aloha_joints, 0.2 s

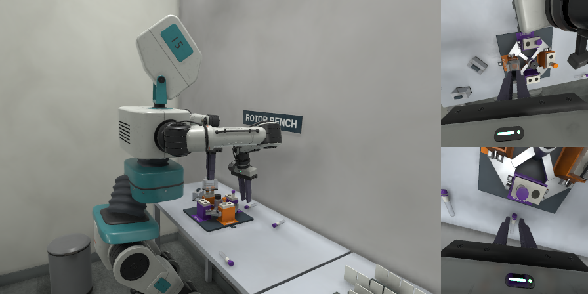R joints 94 21 -110 98 -100 67 71, 477 -53 748, 18 3 -98, -16 99 0, 25. L joints 92 25 -87 119 -83 86 -86, 322 25 856, -7 -12 -99, 1 -99 12, 11. Torso joints 263. Base. Camera -306 -1068 1232, 52 84 -18, 85 -52 3
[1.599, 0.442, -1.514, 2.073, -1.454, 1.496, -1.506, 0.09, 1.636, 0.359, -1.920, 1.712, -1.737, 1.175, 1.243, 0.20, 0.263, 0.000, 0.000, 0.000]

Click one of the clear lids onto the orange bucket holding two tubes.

[1.589, 0.442, -1.524, 2.076, -1.470, 1.487, -1.503, 0.06, 1.636, 0.358, -1.920, 1.711, -1.736, 1.175, 1.243, 0.20, 0.263, 0.000, 0.000, 0.000]
